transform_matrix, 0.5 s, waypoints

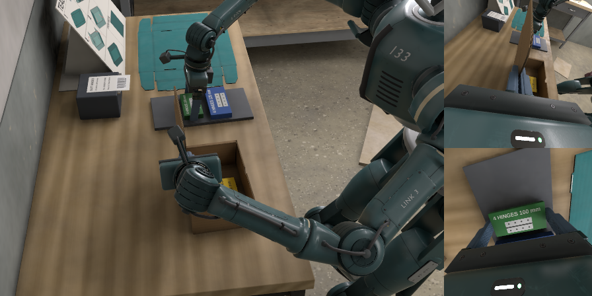R 522 -302 24, 16 -1 -99, 5 -100 2, 105. L 560 121 194, 4 -90 -43, -100 -5 1, 3. Base. Camera 586 1024 970, -8 -76 -64, -99 12 -2
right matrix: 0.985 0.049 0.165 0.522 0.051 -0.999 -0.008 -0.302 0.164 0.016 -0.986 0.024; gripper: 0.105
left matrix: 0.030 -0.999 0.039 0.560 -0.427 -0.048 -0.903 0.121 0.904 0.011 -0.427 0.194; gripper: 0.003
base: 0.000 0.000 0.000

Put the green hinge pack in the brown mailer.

right matrix: 0.985 0.049 0.165 0.519 0.050 -0.999 -0.007 -0.290 0.165 0.015 -0.986 0.056; gripper: 0.095
left matrix: 0.030 -0.999 0.039 0.560 -0.427 -0.048 -0.903 0.121 0.904 0.011 -0.428 0.193; gripper: 0.000
